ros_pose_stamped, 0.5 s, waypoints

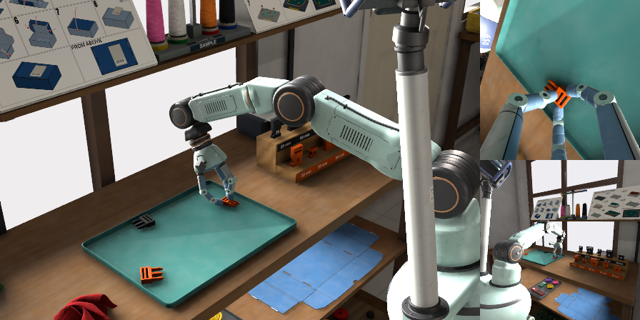R 514 110 23, -51 -4 -86, 85 7 -51, 21, tips 0 -14 143, 21 8 146, -19 7 146. Base. Camera -492 1137 879, 61 -65 -46, -73 -68 -1
pose: {position: {x: 0.5141, y: 0.1099, z: 0.0233}, orientation: {x: -0.652, y: -0.710, z: 0.196, w: 0.180}}
gripper: {position: 0.0210}
thumb: {thumb_x: 0.0000, thumb_y: -0.0135, thumb_z: 0.1432}
index: {index_x: 0.0205, index_y: 0.0077, index_z: 0.1455}
middle: {middle_x: -0.0188, middle_y: 0.0070, middle_z: 0.1457}
base: {forward: 0.0000, left: 0.0000, turn_left: 0.000}

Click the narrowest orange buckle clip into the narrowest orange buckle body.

pose: {position: {x: 0.5133, y: 0.1079, z: 0.0382}, orientation: {x: -0.653, y: -0.712, z: 0.190, w: 0.174}}
gripper: {position: 0.0062}
thumb: {thumb_x: 0.0000, thumb_y: -0.0130, thumb_z: 0.1434}
index: {index_x: 0.0099, index_y: 0.0056, index_z: 0.1416}
middle: {middle_x: -0.0082, middle_y: 0.0052, middle_z: 0.1417}
base: {forward: -0.0001, left: 0.0002, turn_left: 0.000}
